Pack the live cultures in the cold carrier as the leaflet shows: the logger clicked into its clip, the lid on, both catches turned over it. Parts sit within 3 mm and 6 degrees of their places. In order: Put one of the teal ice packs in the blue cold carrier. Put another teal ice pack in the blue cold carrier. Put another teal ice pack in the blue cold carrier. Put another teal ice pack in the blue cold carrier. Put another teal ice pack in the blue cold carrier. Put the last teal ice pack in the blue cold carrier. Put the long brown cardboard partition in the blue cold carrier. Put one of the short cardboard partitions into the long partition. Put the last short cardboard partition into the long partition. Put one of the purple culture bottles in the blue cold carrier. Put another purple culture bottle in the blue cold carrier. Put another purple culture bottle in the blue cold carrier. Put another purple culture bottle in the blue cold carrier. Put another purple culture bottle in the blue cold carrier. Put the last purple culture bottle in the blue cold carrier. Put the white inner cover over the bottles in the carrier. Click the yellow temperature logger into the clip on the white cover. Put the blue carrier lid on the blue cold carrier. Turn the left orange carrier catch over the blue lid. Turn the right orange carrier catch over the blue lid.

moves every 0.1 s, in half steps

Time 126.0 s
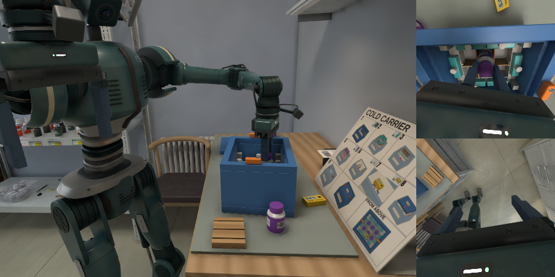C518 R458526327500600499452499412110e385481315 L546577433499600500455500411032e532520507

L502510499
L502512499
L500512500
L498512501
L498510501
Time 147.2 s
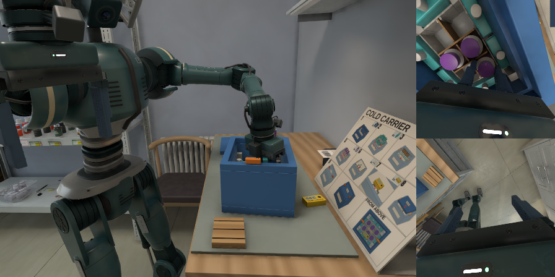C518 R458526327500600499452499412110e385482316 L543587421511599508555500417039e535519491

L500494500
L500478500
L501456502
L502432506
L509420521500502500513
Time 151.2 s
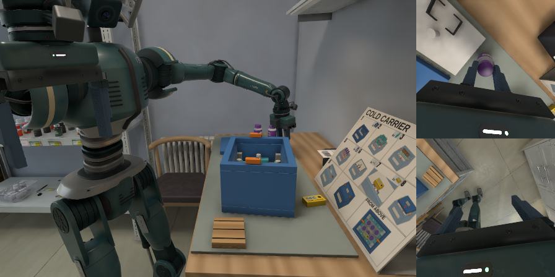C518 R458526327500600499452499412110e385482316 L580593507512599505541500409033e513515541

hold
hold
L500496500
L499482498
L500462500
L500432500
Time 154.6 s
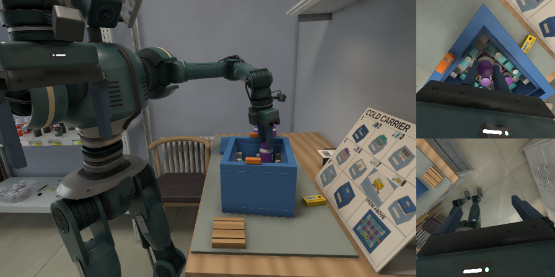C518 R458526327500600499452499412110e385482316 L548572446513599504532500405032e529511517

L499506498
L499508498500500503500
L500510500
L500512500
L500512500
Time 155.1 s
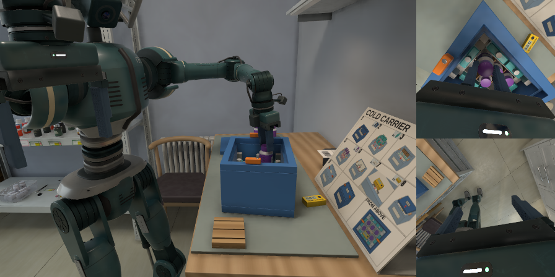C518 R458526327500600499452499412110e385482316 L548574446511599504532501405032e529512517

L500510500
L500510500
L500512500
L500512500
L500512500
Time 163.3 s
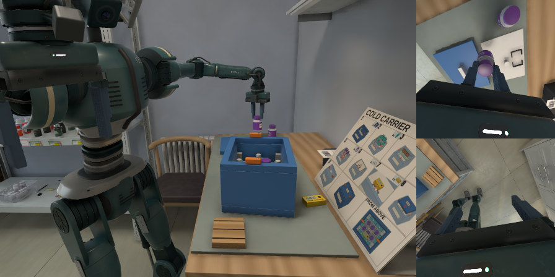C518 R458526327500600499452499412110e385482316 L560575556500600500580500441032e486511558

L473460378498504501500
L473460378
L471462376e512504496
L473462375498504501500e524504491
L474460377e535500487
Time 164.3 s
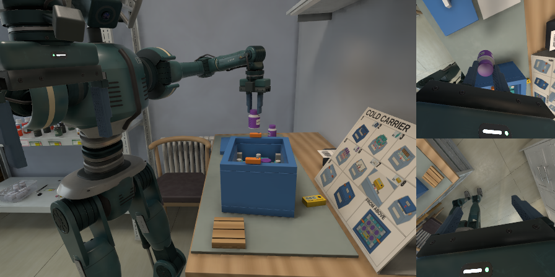C518 R458526327500600499452499412110e385482316 L546553492500600500577501436032e501510551

L473460378e573482441
L473460378498502501500e577474430
L473462378500502500500e575470421
L474472382500502500500
L478494400
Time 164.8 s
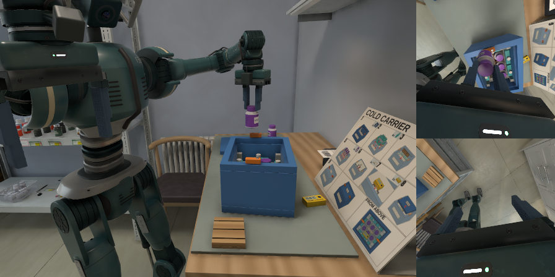C518 R458526327500600499452499412110e385482316 L538543460500600501576501435032e521504531

L482520424498502501500
L489558455
L497586477
L501602492
L502600499
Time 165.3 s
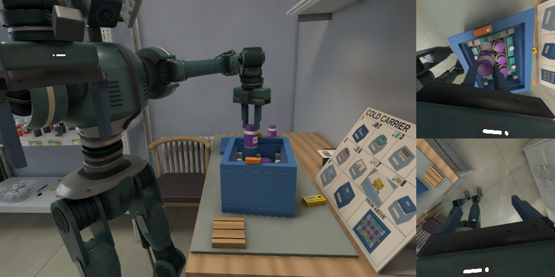C518 R458526327500600499452499412110e385482316 L536556448499600500575501434032e527508522

L498574501
L498544501
L500522500
L501512502
hold
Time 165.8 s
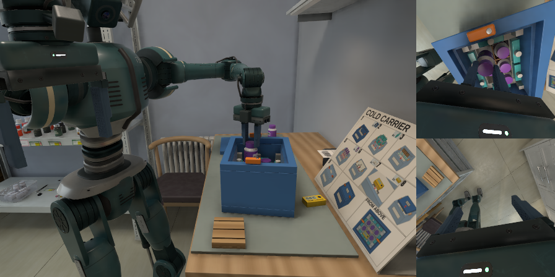C518 R458526327500600499452499412110e385482316 L536571448499600500575500434032e526513523

L500502500
hold
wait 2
L500502500
L500506500
L498510501
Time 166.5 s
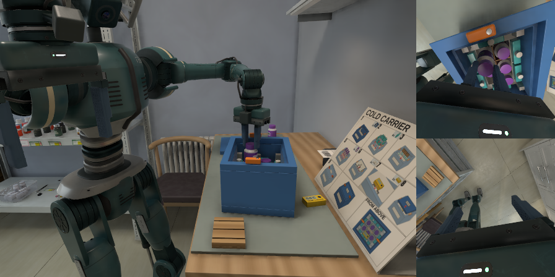C518 R458526327500600499452499412110e385482316 L536573448499600500575500434032e526513523

L500512500
L500512500500500497500
L500510500
L498510501500500500500e500498500
L500512500e500496503
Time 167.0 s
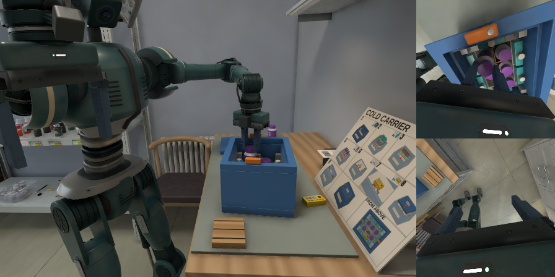C518 R458526327500600499452499412110e385482316 L535576448500600500575500434032e526514523

L500512500
L500512500
L500512500
L500510500
L500510500
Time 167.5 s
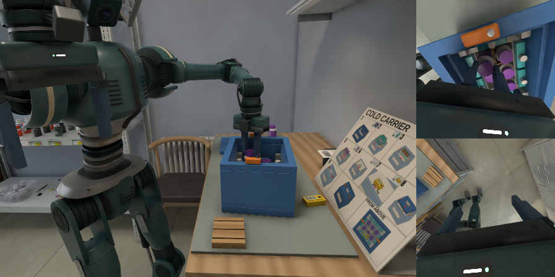C518 R458526327500600499452499412110e385481315 L536579448500600500575500434032e526514522

L500512500
L500512500
L500512500
L500510500
L500510500
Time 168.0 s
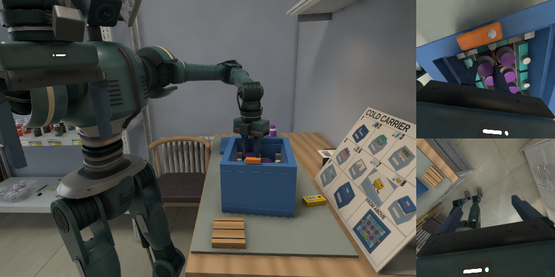C518 R458526327500600499452499412110e385481315 L535582448500600500575500434032e527515522

L500512500
L500512500
L500510500
L500510500
L500512500
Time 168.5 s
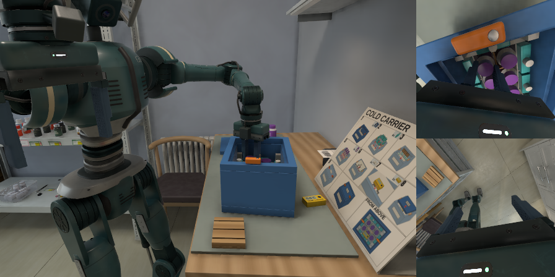C518 R458526327500600499452499412110e385481315 L535585448500600500575500434032e527517522

L500512500
L500510500
hold
hold
L500502500500500500510
L500502500500500500507
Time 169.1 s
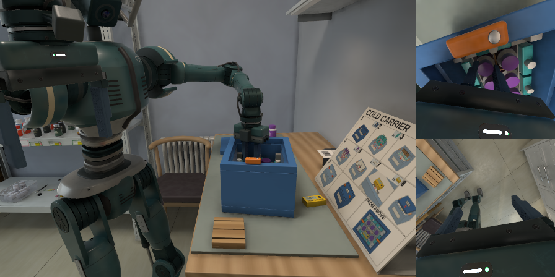C518 R458526327500600499452499412110e385481315 L536586448500600500575500434034e527517522

hold
hold
L500498500
L500486500
L500468500
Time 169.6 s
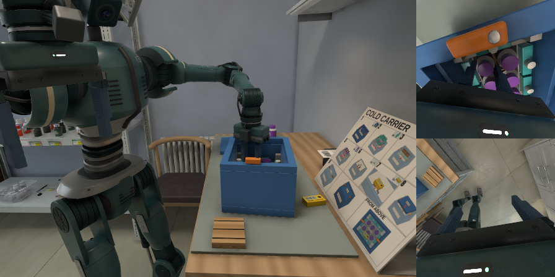C518 R458526327500600499452499412110e385481315 L536586448500600500575500434039e527517522

L500440500
L500414500
L503406510
L508412522500500500513
L518436547
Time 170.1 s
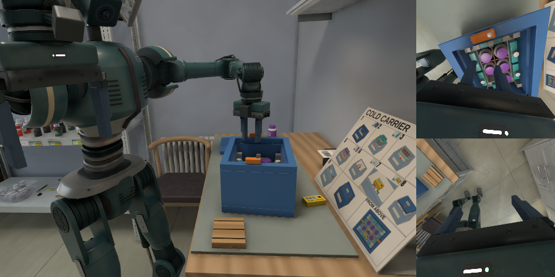C518 R458526327500600499452499412110e385481315 L536565450500600499575500434042e525511525

L528462573502498499500
L537490596
L542510612503498497500
L546522620504498499500
L546524620504498499500
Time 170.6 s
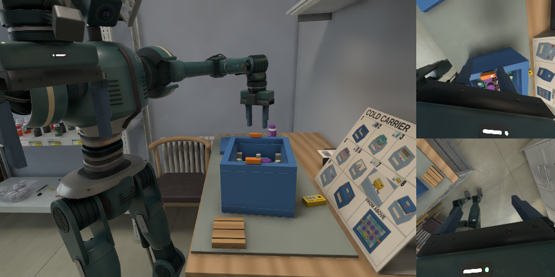C518 R458526327500600499452499412110e385481315 L546563476501600501576500435052e512510542

L545524618505498496500
L544524621505496496500
L544524621505496496500
L544524621505496496500e459504526
L545522618505498496500e467504519
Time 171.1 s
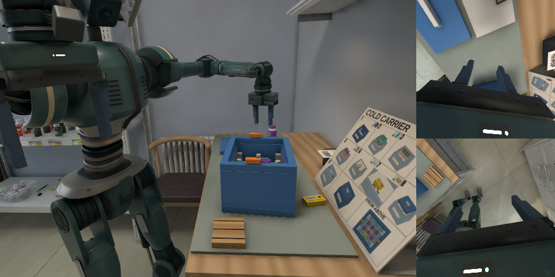C518 R458526327500600499452499412110e385482316 L558569508504600504578500437052e498510552

L545522618505498496500e477502513
L546522620505496496500e486500509
L546524620505496496500e494502502
L545522618505498496500
L543522617505498496500
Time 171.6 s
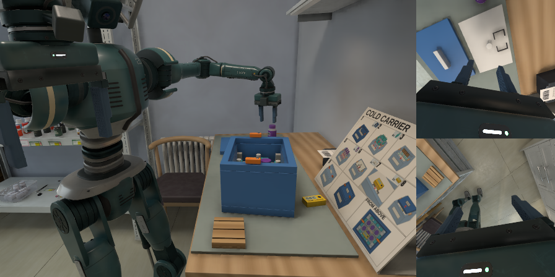C518 R458526327500600499452499412110e385482316 L570575539506599508579500439052e495511554

L545524618
L546524617503498497500
L544522608503496497500e546508471
L540520596503498497500e555506463
L530514571503500497500
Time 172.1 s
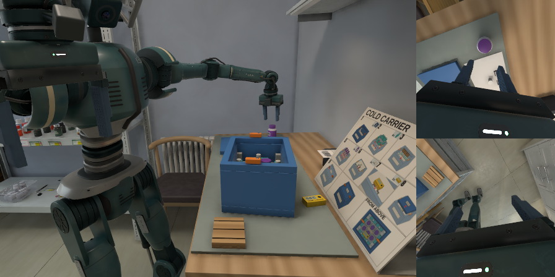C518 R458526327500600499452499412110e385482316 L581581569507599510581500441052e505513547

L521506542503500497500
L511504520
L508502509
L504502505
L504502502
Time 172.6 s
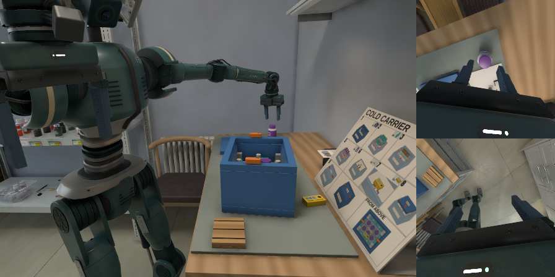C518 R458526327500600499452499412110e385482316 L584582576508599511581500441052e511514542

hold
hold
hold
L500510500
L500522500
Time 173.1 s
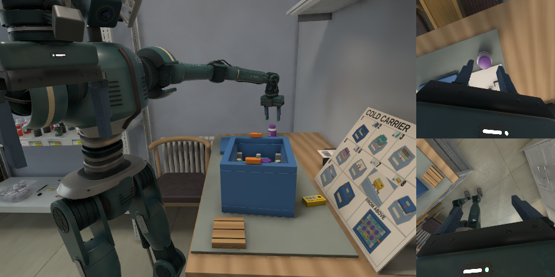C518 R458526327500600499452499412110e385482316 L585584576508599511581500441052e512515542

L501534502500498500500
L501542502
L500538500
L500528500500500500460
L498514501500500500460
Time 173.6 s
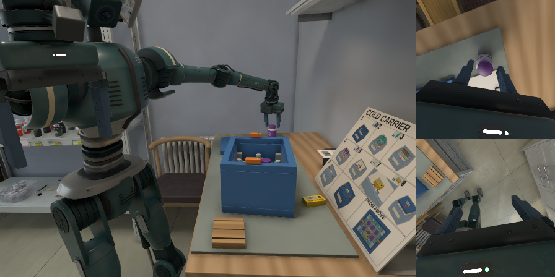C518 R458526327500600499452499412110e385482316 L585592577508599511581500442052e515520538

L500504500500500500460
L500500500500500500460
L500500500500500500466
hold
L500496500
L500482500
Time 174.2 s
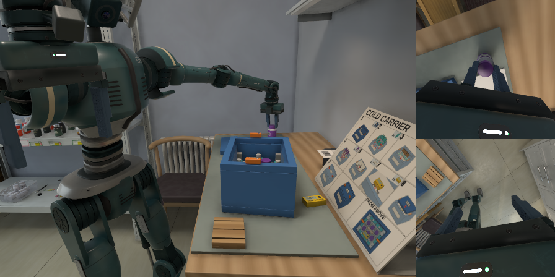C518 R458526327500600499452499412110e385482316 L585593577508599511581500442032e515520538

L500464500
L500434500
L497410497
L493404482500498500500
L485410463498494501500
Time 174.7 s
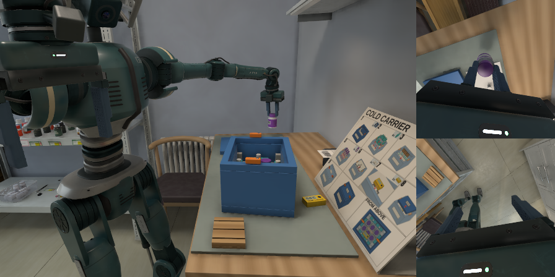C518 R458526327500600499452499412110e385482316 L584577576508599511581500442032e509512544

L478428435498490501500
L469446412500486500500
L463464394500480500500
L459474384498476501500
L457480378498474501500
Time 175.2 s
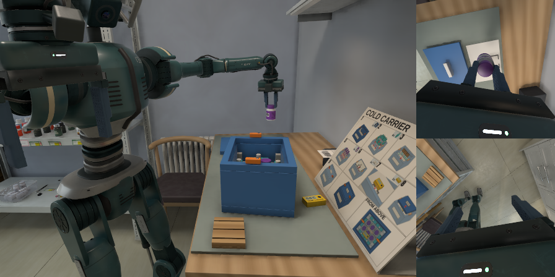C518 R458526327500600499452499412110e385482316 L576560552507599513589499455032e497510553

L457480375498472501500
L456480376497470503500
L457480378497470503500
L456482376500470503500
L456482373500468503500
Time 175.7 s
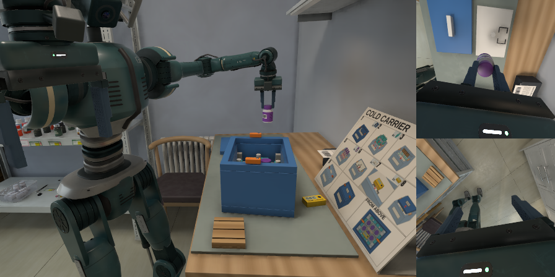C518 R458526327500600499452499412110e385482316 L565555520504599514598499480032e499510552

L456482373498468501500
Re500502500 L457480375498468501500e548486464
L456480376498466501500
L457478378498466501500
L455482374498468504500
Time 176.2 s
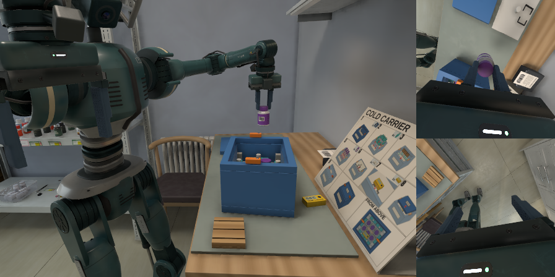C518 R458526327500600499452499412110e385482316 L553549488500599514599499510032e512506541

L456480376498470501500
L457480378498470501500
L456478376498470501500e554474415
L457478378498470501500e549472408
L457478378500472500500e544476402
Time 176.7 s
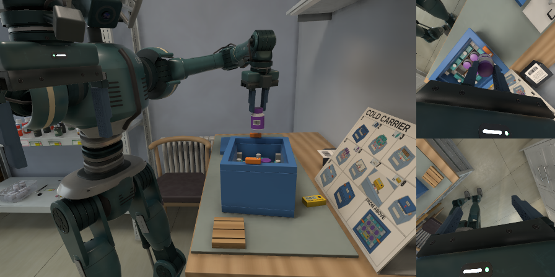C518 R458526327500600499452499412110e385482316 L541544455495599513593500537032e527501520

L458482379500476500500e536474398
L458488382498478501500
L464506398498482501500
L471532420500486500500
L482564450499492498500
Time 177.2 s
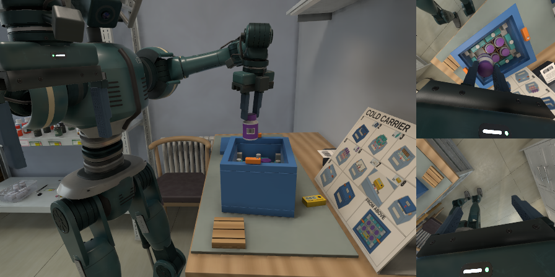C518 R458526327500600499452499412110e385482316 L531544427492599513584500554032e534497495

L493588475499496498500
L498602491
L500602497
L500576500
L501546502
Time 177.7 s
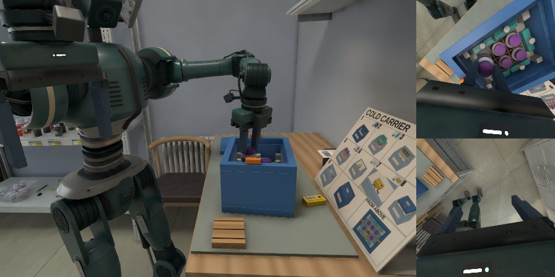C518 R458526327500600499452499412110e385482316 L530568423492599512583500555032e535508492

L501522502
L501512502
hold
L500502500
hold
hold
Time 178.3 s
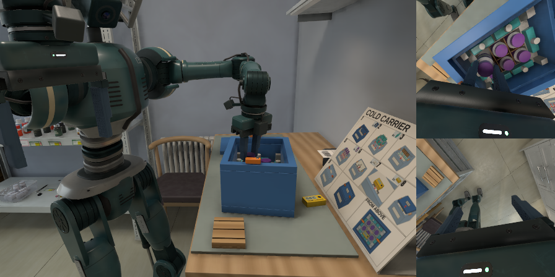C518 R458526327500600499452499412110e385482316 L530571423493599512583500555032e536510492

hold
L500502500
L500506503
L499510506
L501510504
L501510502
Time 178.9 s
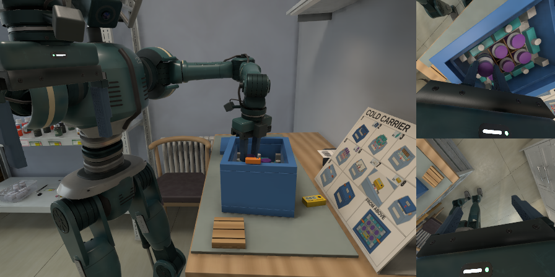C518 R458526327500600499452499412110e385482316 L530573424493599512584500555032e535511492

L500512500
L499512498
L500510500
L500510500
L500512500
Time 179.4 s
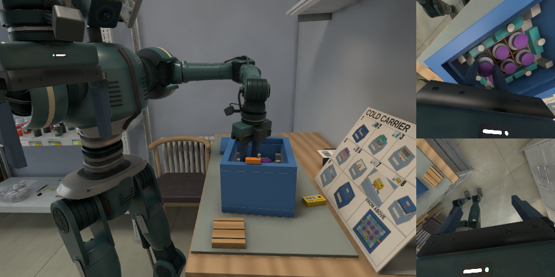C518 R458526327500600499452499412110e385482316 L530576424493599512584500555032e535512492

L500512500
L500512500
L500512500
L500512500
L500510500
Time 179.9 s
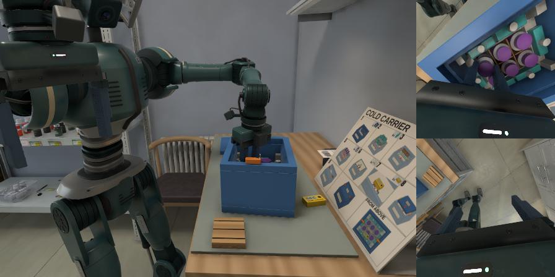C518 R458526327500600499452499412110e385482316 L530580424493599512584500555032e535514492

L500510500
L500512500
L500512500
L500512500
L500510500
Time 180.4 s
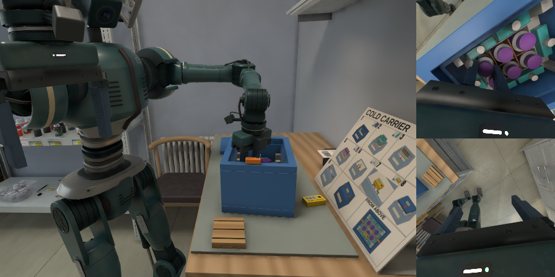C518 R458526327500600499452499412110e385482316 L530583424493599512583500555032e535515492

L500510500
L500510500
L500512500
L500512500
L500512500
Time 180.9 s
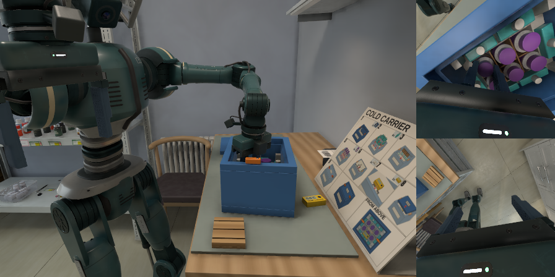C518 R458526327500600499452499412110e385482316 L530586424493599512584500555032e535517492

hold
hold
L500502500498500501510
L500502500498500501507
hold
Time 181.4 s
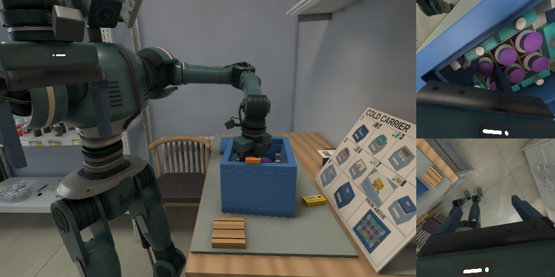C518 R458526327500600499452499412110e385482316 L530587424492599511584501555040e535517492

hold
L500498500
L500486500e501486502
L500470500
L500442500
L500416500
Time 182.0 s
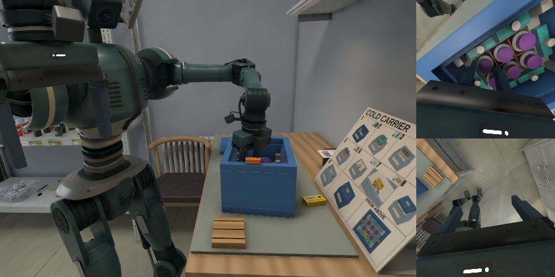C518 R458526327500600499452499412110e385482316 L530582424492599511584501555039e535513492

L501400504
L502396509
L509414526500498500500
L519440549500496500500
L531472576500494500500
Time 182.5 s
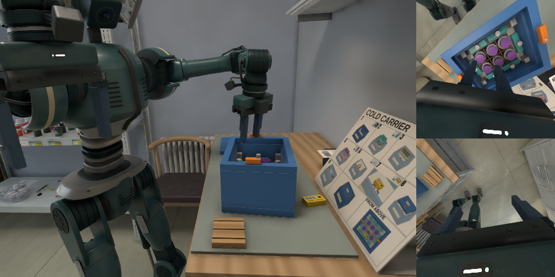C518 R458526327500600499452500412110e385482316 L532557430492599511583500556039e534504499

L538496598499492498500e476500594
L544514614499490498500e465506609
L543522617499490498500
L545524616497490497500
L545522613497488497500
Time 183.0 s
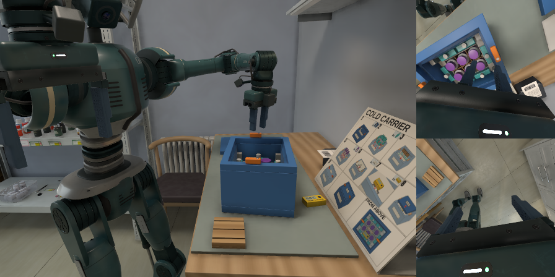C518 R458526327500600499452500412110e385482316 L542559455493599508578500562039e525506526

L545522616497488497500
L545522616497488497500
L543524617497488497500
L545522616497486497500
L545522616497486497500
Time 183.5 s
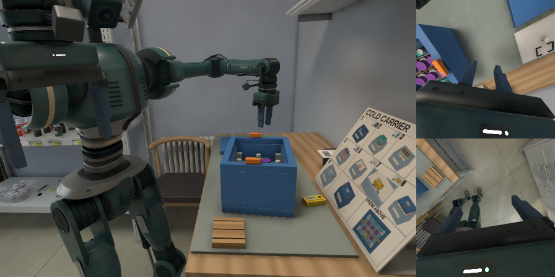C518 R458526327500600499452500412110e385482316 L555566489495600504570501572039e509510544

L545522616497488497500
L544522614499488496500
L544522614498488494500
L545522616499490496500
L544524614497490497500
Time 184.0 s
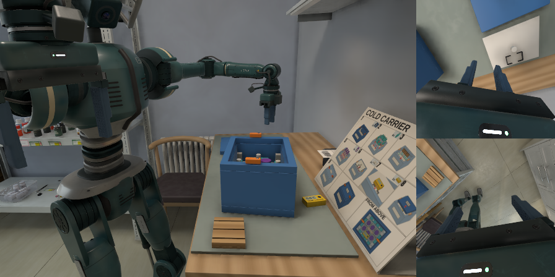C518 R458526327500600499452499412110e385482316 L568572520498600501561501579039e501511551

L541538604497492497500
L536552592500494497500
L527568565500496497500
L516580539
L507568515502498499500
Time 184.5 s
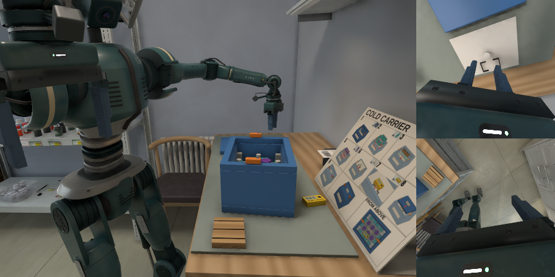C518 R458526327500600499452499412110e385482316 L576587541499600499557501582039e504513549

L503544503
L502522499e509498495
L500512497
L502506499
L500504500
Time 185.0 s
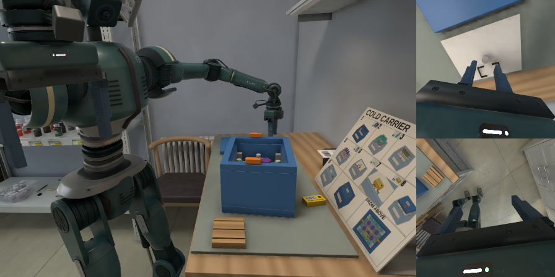C518 R458526327500600499452499412110e385482315 L576593541500600500557500582039e506513547

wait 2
L500500500
hold
L500502500
L500510500
L497522500
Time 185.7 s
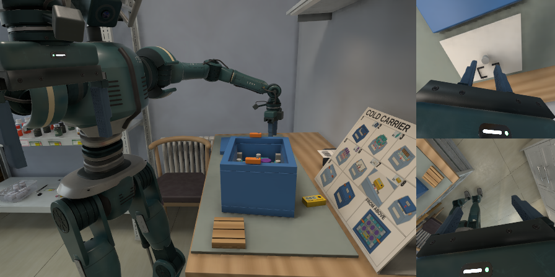C518 R458526327500600499452499412110e385482315 L576594541500600500557500582039e506514547

L497538500500502500500
L497548500
L498546501
L500534500500500500461
L500518500
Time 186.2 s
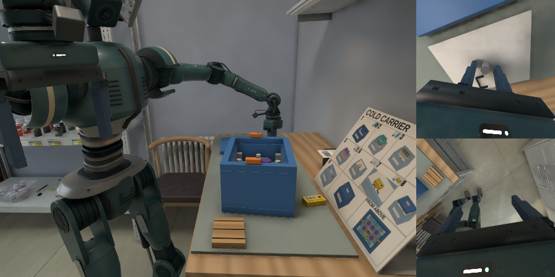C518 R458526327500600499452499412110e385482315 L575606541499600500557501582034e509516544

hold
L500500500
L500500500
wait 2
L500488500
L500470500
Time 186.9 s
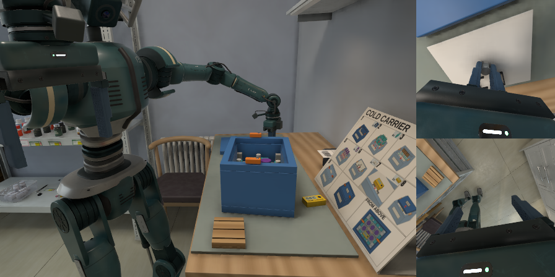C518 R458526327500600499452499412110e385482315 L575605541499600500557501582019e509516544

L500440500
L499412498
L499394496500502500500
L495388491500506500500
L489398470500518500500
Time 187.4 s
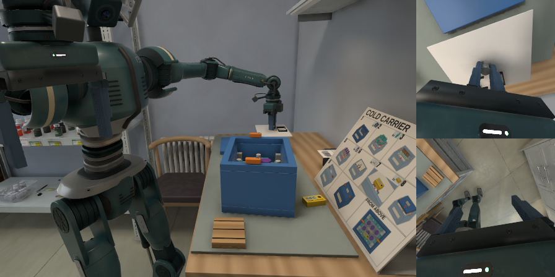C518 R458526327500600499452499412110e385482315 L575585541500600500558500581019e502511550

L481416445498534501500
L474440421498552501500
L470460406500568500500
L469474404501576502500
L471480407500578503500
